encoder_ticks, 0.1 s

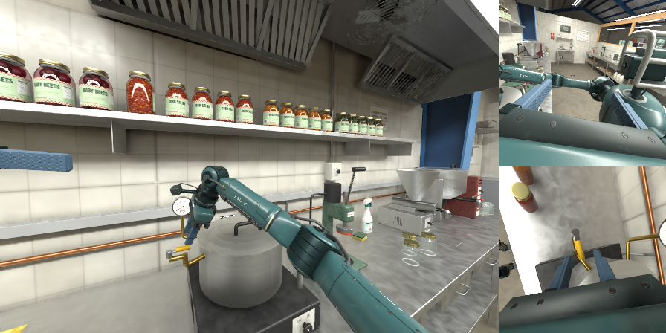R joints 94 16 -60 54 -102 90 -56, 650 -86 1244, 33 33 -88, 94 -2 35, 41. L joints 75 32 -17 101 -41 80 -26, 329 101 1471, -34 -94 -7, -93 34 -11, 110. Torso joints 486. Camera 112 -39 1483, 90 -43 -5, -43 -90 0
3120,2226,1367,2666,890,3071,1416,41,2905,2413,1856,3193,1579,2955,1753,110,486

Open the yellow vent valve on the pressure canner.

3108,2218,1362,2664,887,3058,1409,41,2905,2413,1856,3193,1579,2955,1752,110,486
